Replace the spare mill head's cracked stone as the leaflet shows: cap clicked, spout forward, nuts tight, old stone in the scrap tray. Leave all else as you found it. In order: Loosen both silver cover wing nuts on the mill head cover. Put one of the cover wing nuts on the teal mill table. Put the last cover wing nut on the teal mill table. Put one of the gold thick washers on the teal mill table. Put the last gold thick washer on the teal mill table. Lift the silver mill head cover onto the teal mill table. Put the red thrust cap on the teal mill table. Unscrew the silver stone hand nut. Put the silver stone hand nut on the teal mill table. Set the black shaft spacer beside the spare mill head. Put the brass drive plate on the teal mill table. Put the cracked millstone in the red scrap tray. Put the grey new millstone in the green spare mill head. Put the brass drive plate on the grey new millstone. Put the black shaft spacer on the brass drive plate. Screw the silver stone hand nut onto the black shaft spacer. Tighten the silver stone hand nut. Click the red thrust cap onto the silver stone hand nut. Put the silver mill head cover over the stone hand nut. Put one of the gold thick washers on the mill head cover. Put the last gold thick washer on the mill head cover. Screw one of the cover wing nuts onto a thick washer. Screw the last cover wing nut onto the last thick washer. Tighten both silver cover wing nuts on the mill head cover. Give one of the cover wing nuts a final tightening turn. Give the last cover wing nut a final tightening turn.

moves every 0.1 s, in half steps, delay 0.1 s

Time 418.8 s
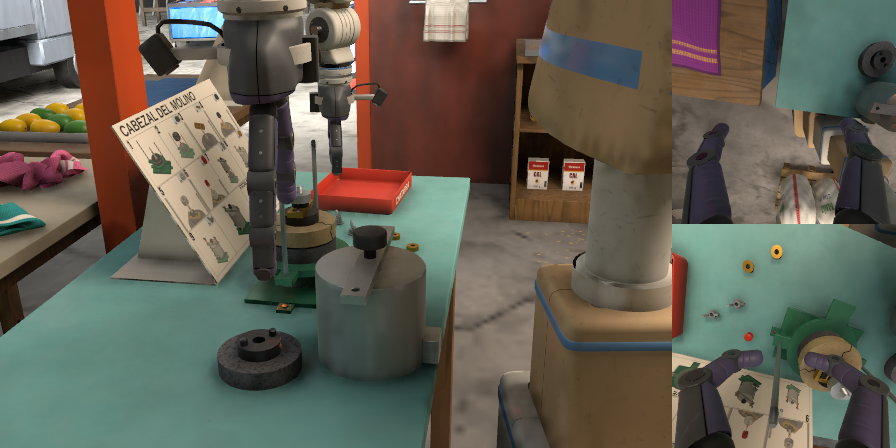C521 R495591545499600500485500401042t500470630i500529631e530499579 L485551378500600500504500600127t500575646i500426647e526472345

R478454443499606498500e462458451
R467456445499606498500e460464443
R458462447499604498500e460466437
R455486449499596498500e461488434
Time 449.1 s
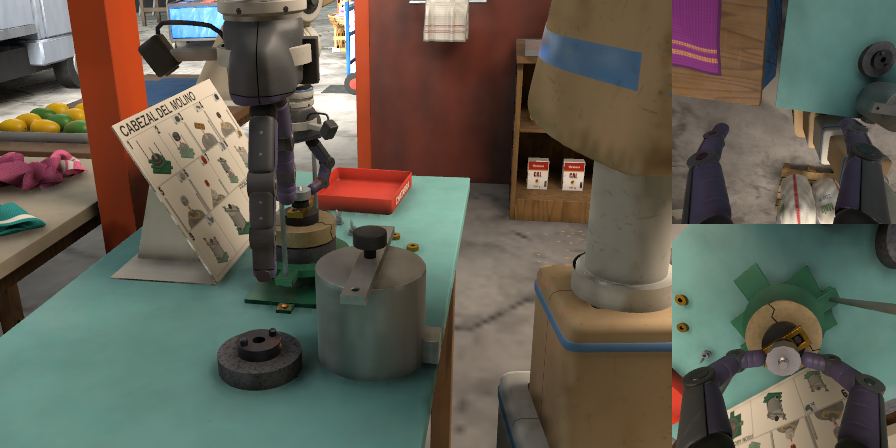C521 R480597526500600500425500434033t500475630i500524630e517505558 L485551378500600500504500600127t500575646i500426647e526473345

Rt500499500i500499500
Rt500501499i500496498
Rt500504498i500492497
Rt500506497i500490495
Ri500491496
Rt500507497i500490496
Rt500507498
hold
R503498500498498501500
R503498500498478501500
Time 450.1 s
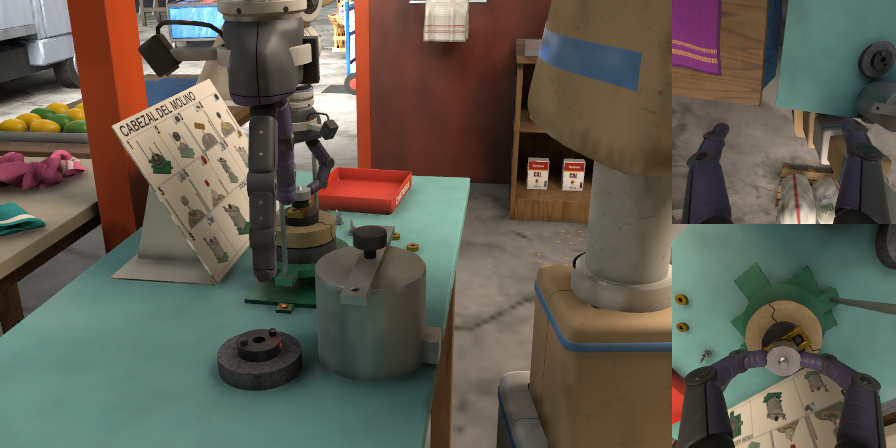C521 R480598526500600500425500434029t500477630i500522630e517505558 L485551378500600500504500600127t500575646i500426647e526473345

R503498500500452500500
R503496500500422500500
R503496500500400500500e493478488
R503498500500388500500
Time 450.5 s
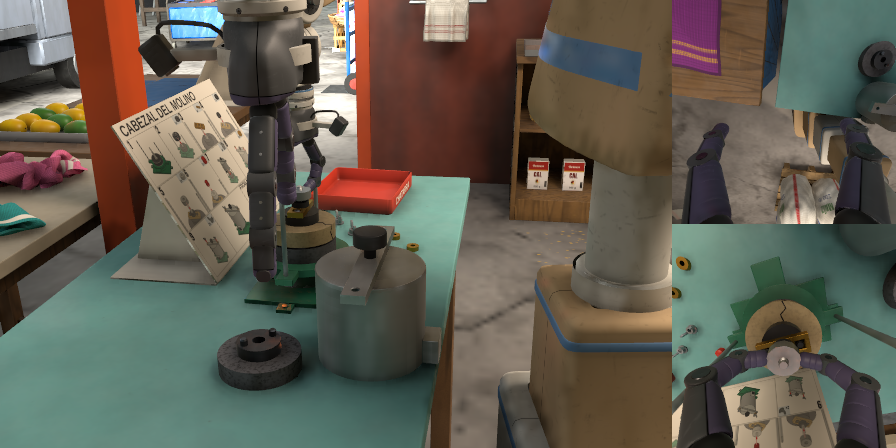C521 R481597526500600500458500409029t500477630i500522630e517504558 L485551378500600500504500600127t500575646i500426647e526473345

R503498500501386502500
R503496500498386501500
R503496500500384500500
R503498500500384500500e494476482
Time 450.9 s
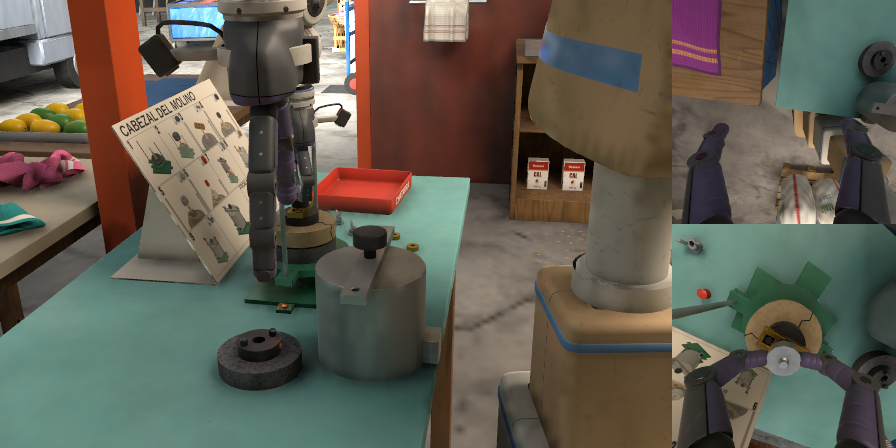C521 R481597526500600500547500412029t500477630i500522630e516498556 L485551378500600500504500600127t500575646i500426647e526473345

R506498501500386500500
R506496501500388500500e497488492
R504498502500384500500
R504498502500384500500e498500497
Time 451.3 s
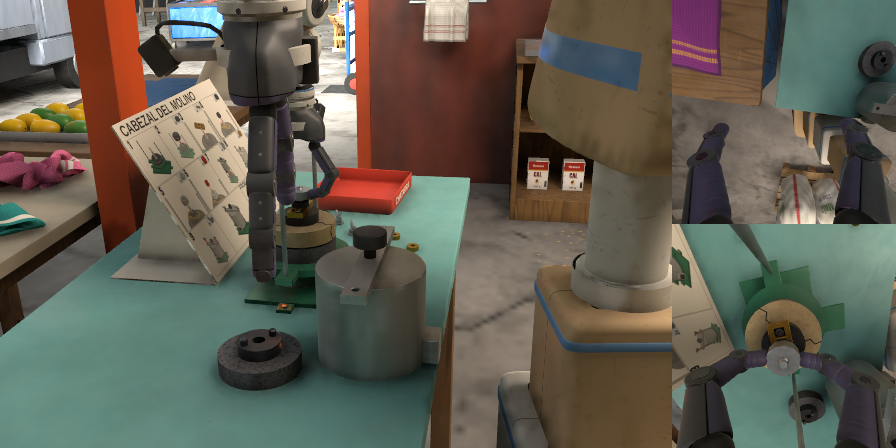C521 R481597526500600500597500474028t500477630i500522630e515495555 L485551378500600500504500600127t500575646i500426647e526473345

R504496502500386500500e499506498
R504498502500388500500e498506501
R504498502500388500500e497502500
R504496502500386500500e499506498
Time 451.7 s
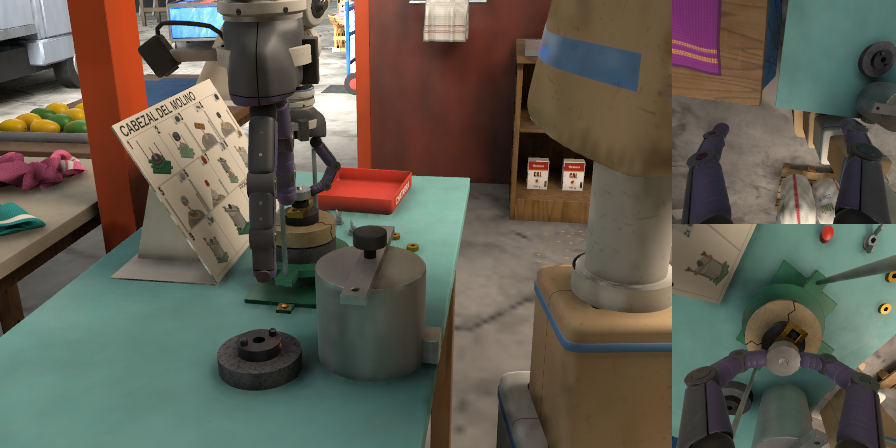C521 R481597526500600500585500552028t500476630i500521630e515495555 L485551378500600500504500600127t500575646i500426647e526473345

R504498502500384500500
R504498502498386501500e499500498
R501496502498384501500e499502498
R501498502500386500500e498506497
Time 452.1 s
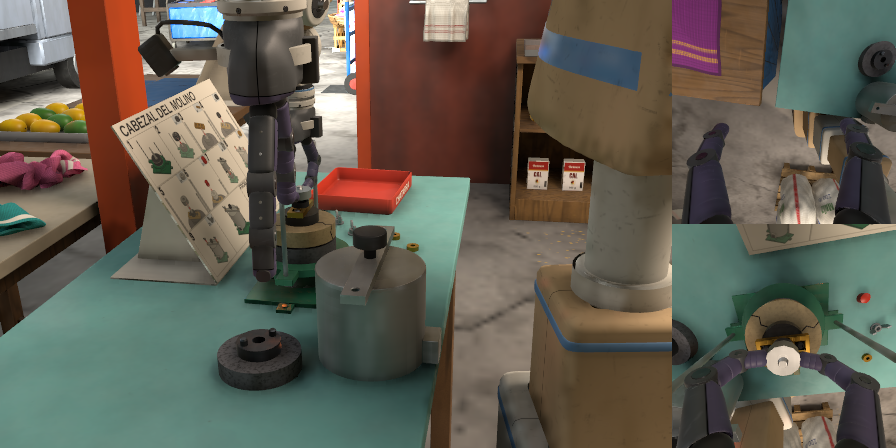C521 R481597526500600500528500596028t500476630i500522630e515495555 L485551377500600500504500600127t500575646i500426647e526473345

R501498502501388502500
R501496502500386500500
R501496502500392500500
R503498500498432501500
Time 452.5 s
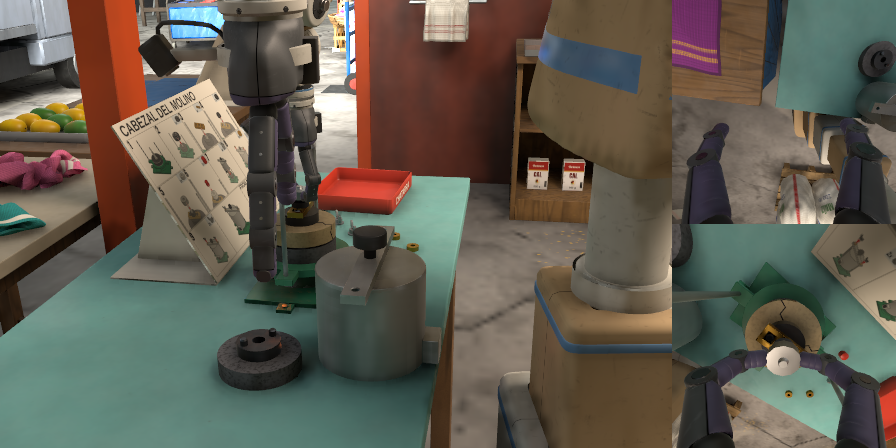C521 R481597526500600500450500587028t500477630i500522630e515494554 L485551377500600500504500600127t500575646i500426647e526473345

R503496500498472501500
hold
R501498502500500500500
R503498500
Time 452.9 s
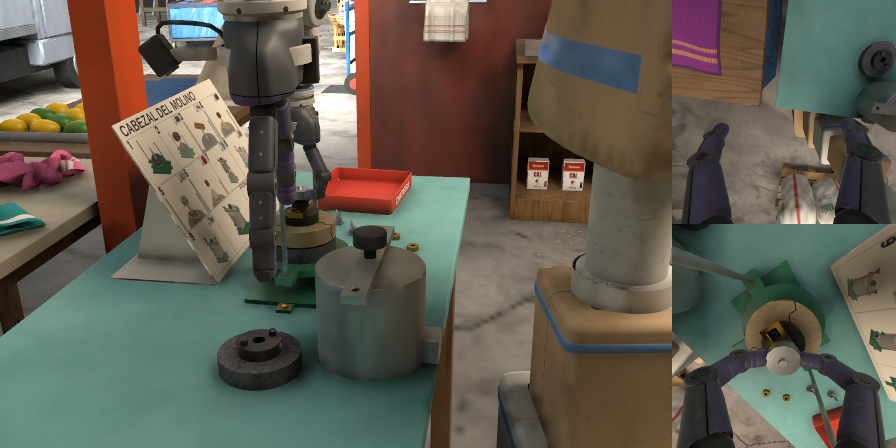C521 R480597526500600500433500574029t500477630i500522630e515492553 L485551378500600500504500600127t500575646i500426647e526473345

hold
R504494502
R504490502
R503480500
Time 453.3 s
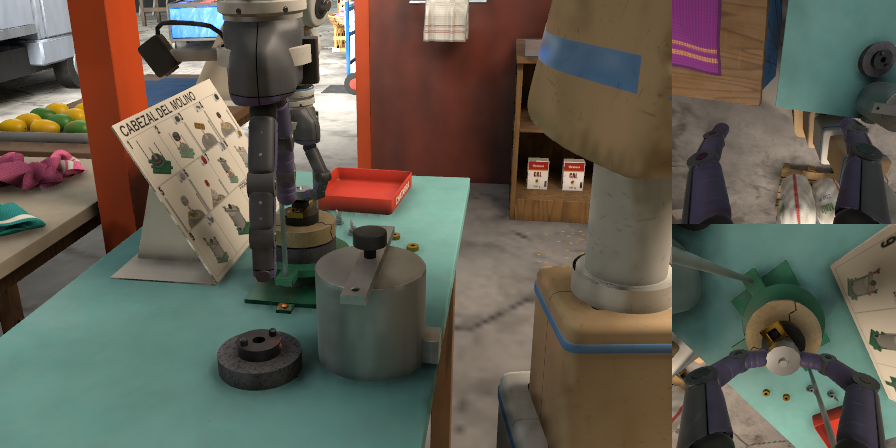C521 R481597526500600500433500574029t500477630i500522630e515492553 L485551378500600500504500600127t500575646i500426647e526473345

R503470500
R501462502
R503456500500502500500
R510448497500510500500
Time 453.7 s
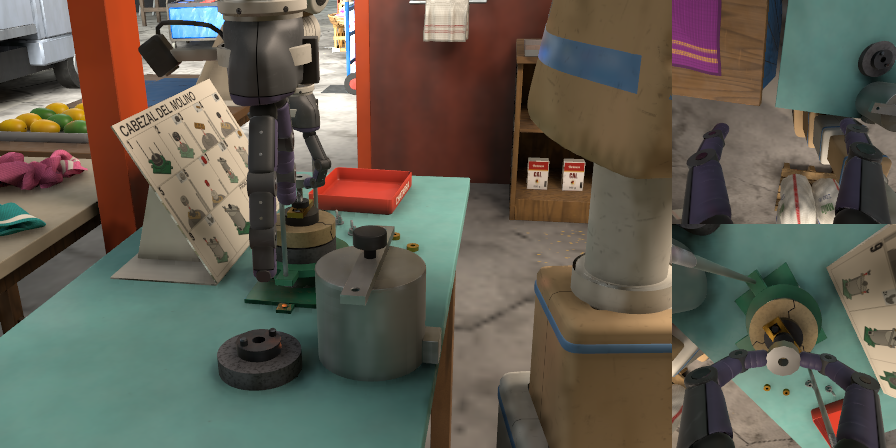C521 R480590526500600500433500575029t500477630i500522630e516487554 L485551378500600500504500600127t500575646i500426647e526473345

R523448494500524500500
R541478488500548500500
R556516481499572498500
R570544475499590498500
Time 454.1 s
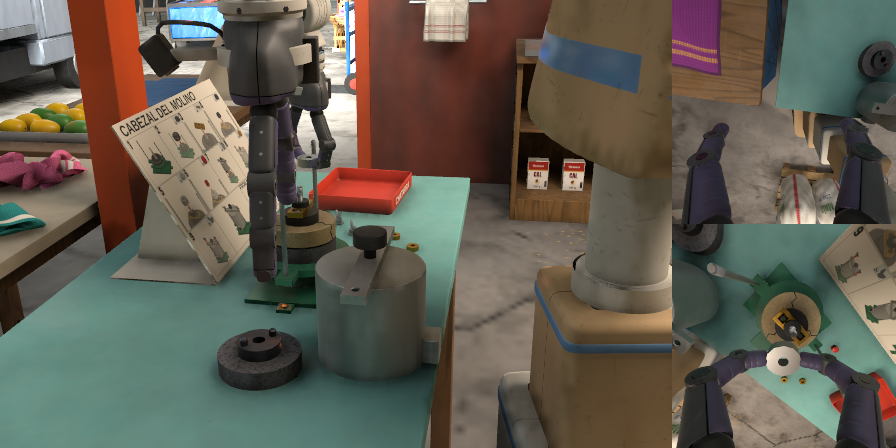C521 R486585524499600500453500588029t500477630i500522630e518483557 L485551377500600500504500600127t500575646i500426647e526473345

R579556474500600500500
R580560472500602500500e493554501
R583564473499604498500e492560496
R580568472499604498500e494566492
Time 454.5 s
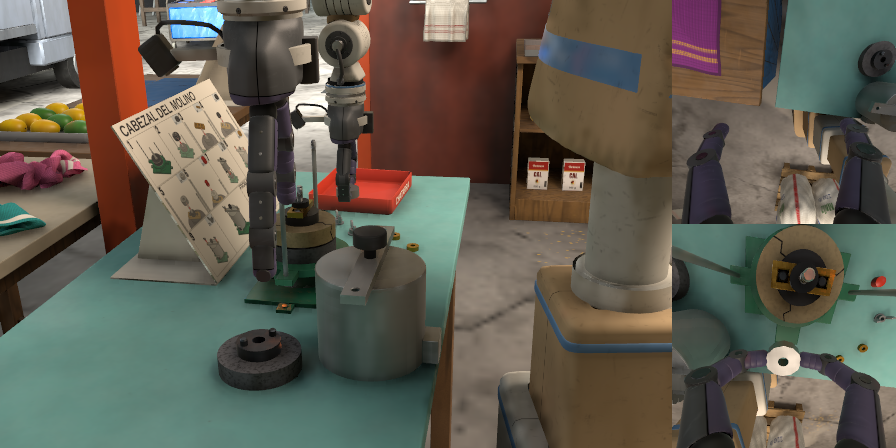C521 R502597519500600500522500597029t500477630i500522630e518493560 L485551378500600500504500600127t500575646i500426647e526473345

R577574472500598500500
R565590476500584500500
R550602483500564500500
R532604492500540500500
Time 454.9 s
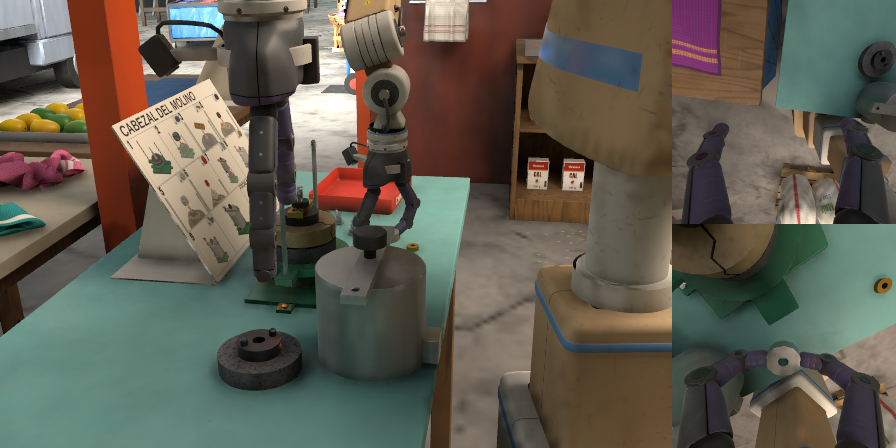C521 R517617513500600500579500561029t500477630i500522630e517514556 L485551377500600500504500600127t500575646i500426647e526473345

R516592498498520501500
R506566501498508501500
R503540500
R501518502
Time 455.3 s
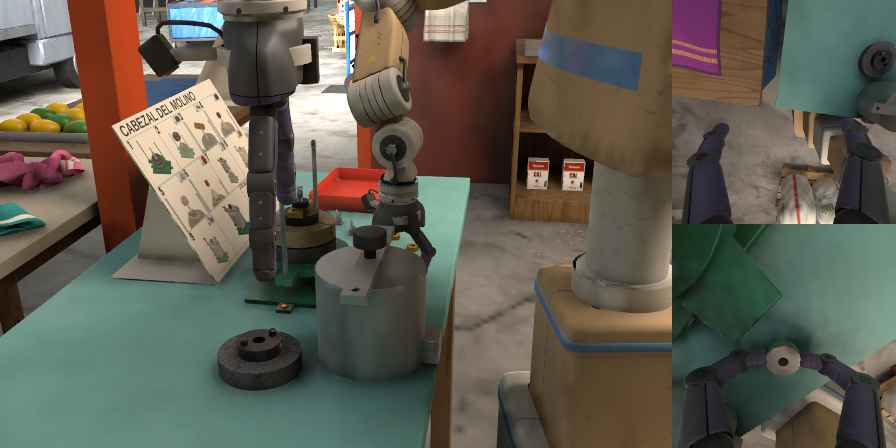C521 R519633512501600500585499553029t500477630i500522630e520526553 L485551378500600500504500600127t500575646i500426647e526473345

R501504502
hold
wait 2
R501498502501500502500t500504498i500492497
R501496502t500502499i500497499
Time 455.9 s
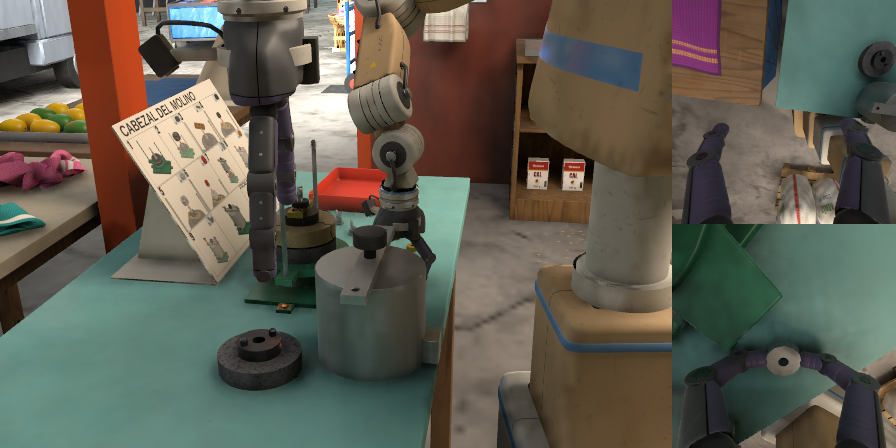C521 R519634512500600500585500553028t500477630i500522630e520526553 L485551378500600500504500600127t500575646i500426647e526473345

Rt500499500i500501500
R503494500t500497500i500503500
R503494500t500495501i500504500
R501490502t500496500
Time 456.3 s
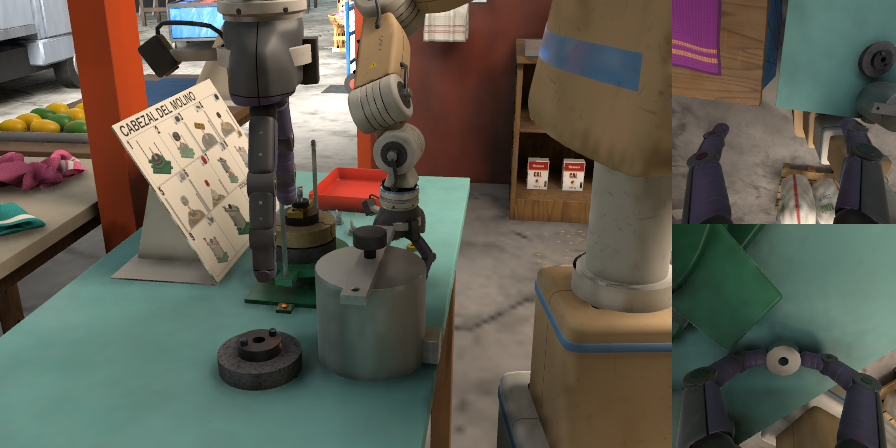C521 R519633512500600500585500553032t500475630i500524631e520526553 L485551378500600500504500600127t500575646i500426647e526473345

R501468502t500498500i500503500
R501442502500502500500e488458507
R492412503500510500500
R481388508499520498500i500501500
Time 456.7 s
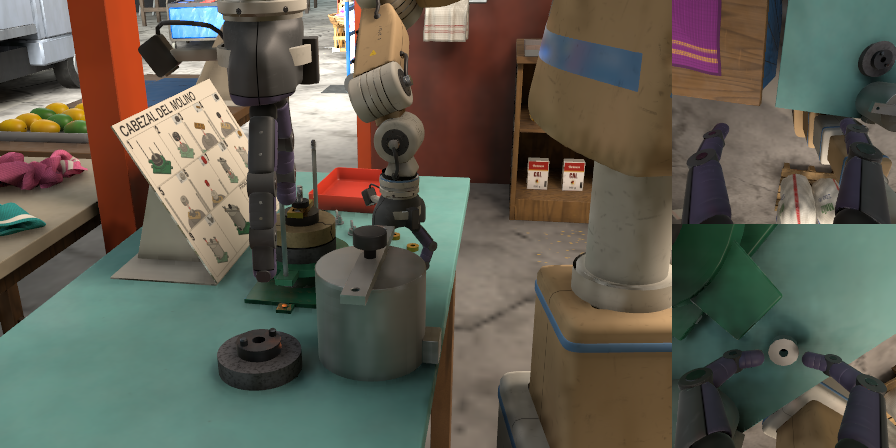C521 R519625513499600500585500552040t500471630i500527631e518518555 L485551378500600500504500600127t500575646i500426647e526473345

R461382515499536498500
R442392523502552499500
R423404528502570499500
R409412534500582497500
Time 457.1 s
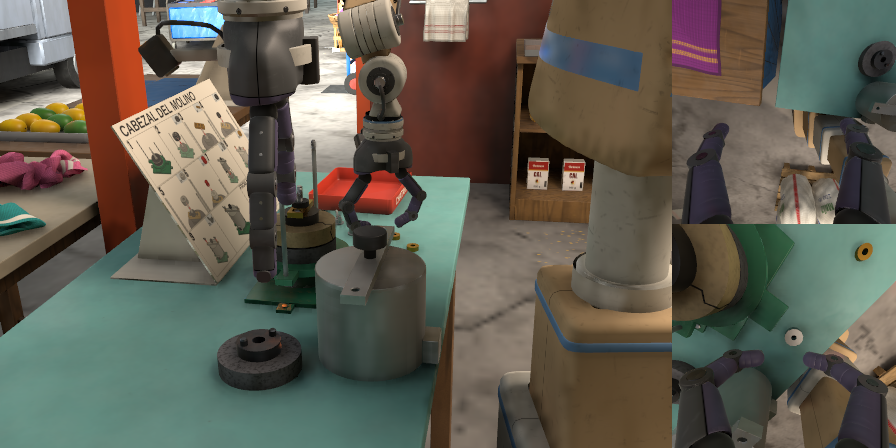C521 R511605515499600500595501531040t500471630i500528631e518506560 L485551378500600500504500600127t500575646i500426647e526473345

R403418536499588498500
R406422536500586500500e498448491
R421434529502574499500e491450476
R435450524500560500500e491468476
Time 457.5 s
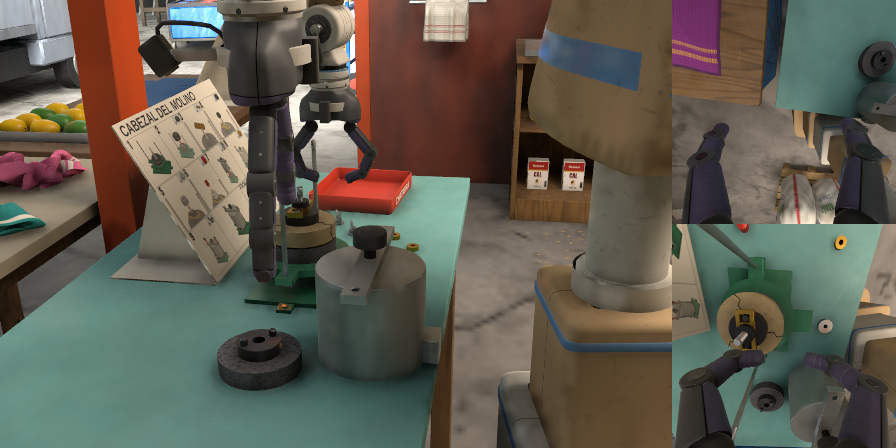C521 R489586523500600499594500465040t500471630i500528631e519493562 L485551378500600500504500600127t500575646i500426647e526473345

R457492516501540502500e490500477
R477534510501522502500e489524483
R494568505
R500580503
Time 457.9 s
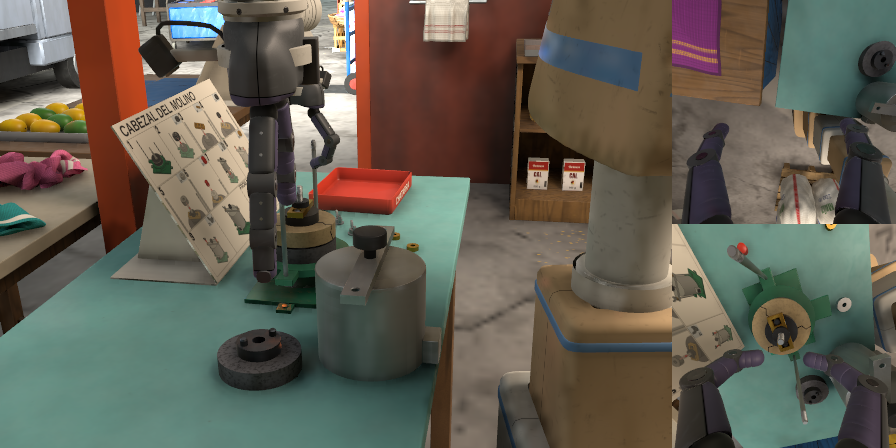C521 R481587526500600500581499442040t500471630i500528631e517496558 L485551377500600500504500600127t500575646i500426647e526473345

R503570500
R503546500
R506522501
hold
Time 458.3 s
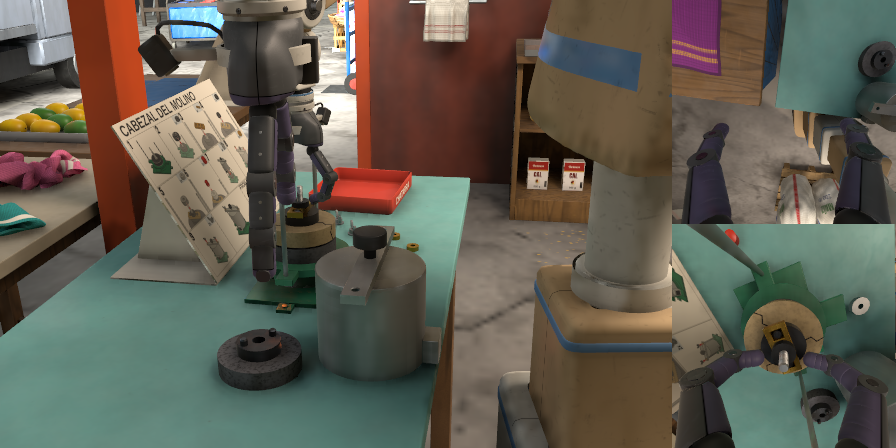C521 R481600526500600500582500442040t500471630i500528631e516503557 L485551378500600500504500600127t500575646i500426647e526473345

R503498500
hold
R503498500t500506500i500495500
hold
Ri500495500
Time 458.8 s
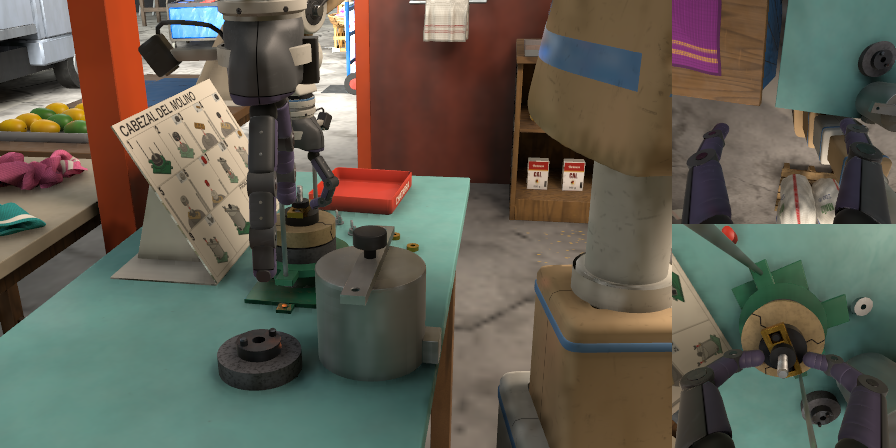C521 R481601526500600500582500442038t500473630i500527631e516503557 L485551378500600500504500600127t500575646i500426647e526473345

Rt500502500i500495500
Ri500495500
Rt500502500i500495500
Rt500503500i500495500
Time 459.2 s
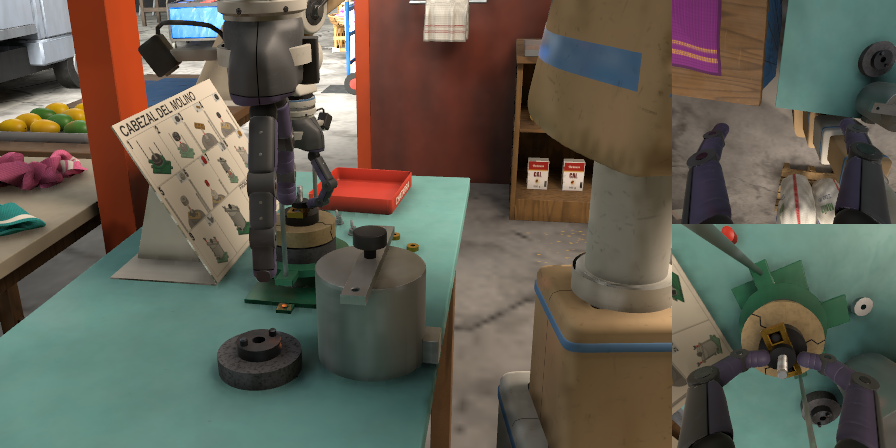C521 R481601526500600500582500442027t500477630i500521631e516503557 L485551378500600500504500600127t500575646i500426647e526473345

Rt500504500i500495500
Rt500501499i500497498
Rt500504497i500492495
Rt500507495i500487492
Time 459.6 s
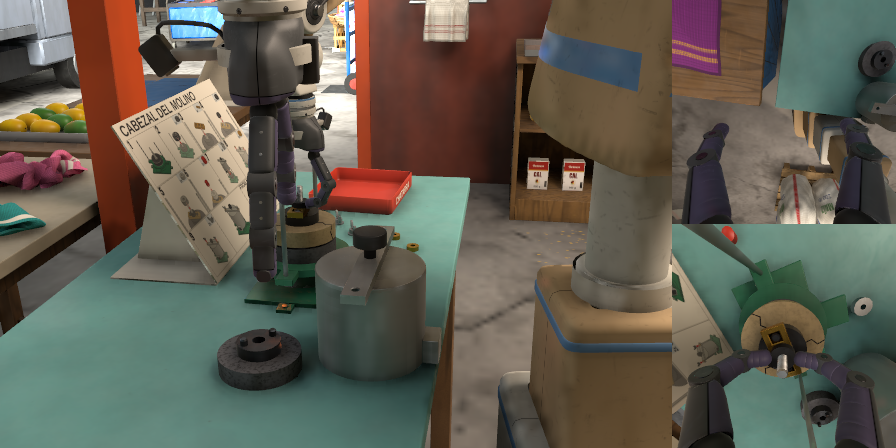C521 R481601526500600500582500442022t500479630i500517630e516503557 L485551378500600500504500600127t500575646i500426647e526473345

Rt500508496
Rt500509496i500486494
hold
hold
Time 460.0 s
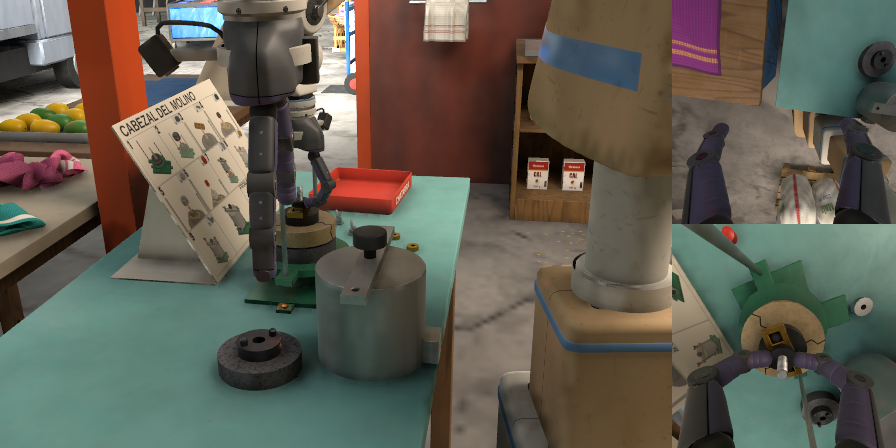C521 R481601526500600500582500442020t500480629i500517630e516503557 L485551378500600500504500600127t500575646i500426647e526473345

hold
R503494500
R503490500
R503480500
R501470502
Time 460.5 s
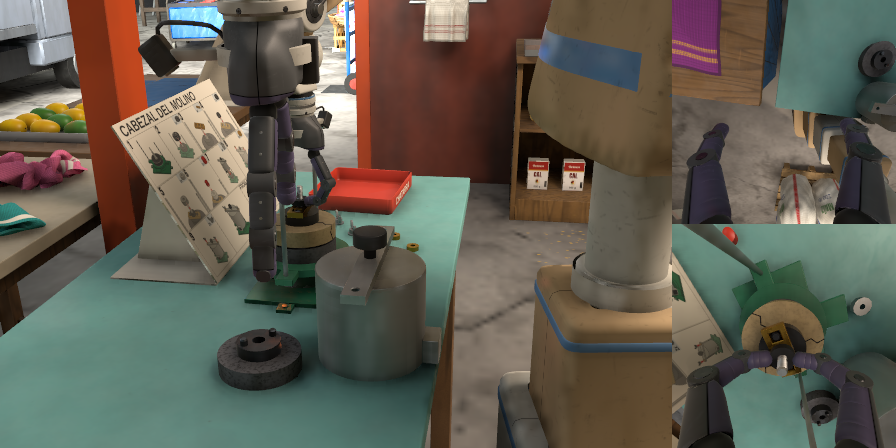C521 R481600526500600500582500442020t500480629i500517630e516503557 L485551378500600500504500600127t500575646i500426647e526473345

R501464502
R504462502
R503458500
R504452502
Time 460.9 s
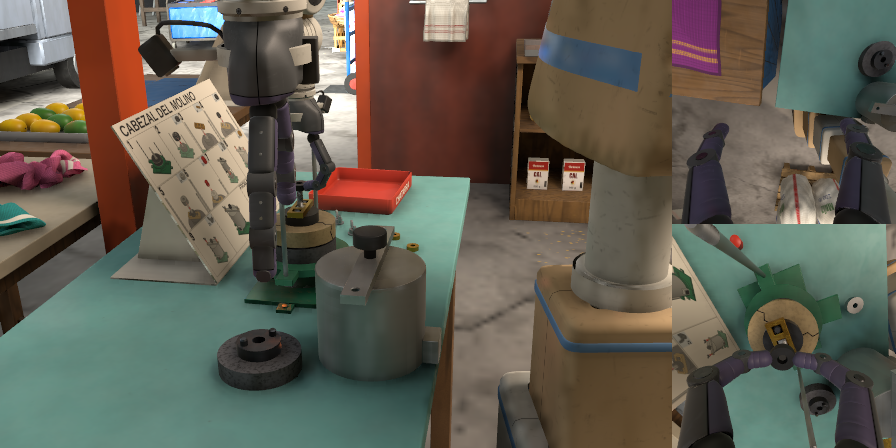C521 R481592526499600500582500442020t500480629i500517630e517497559 L485551378500600500504500600127t500575646i500426647e526473345

R510432510500498500500
R520412522500492500500e519438524
R540416547500484500500e536432545
R558434574502476499500e554438565
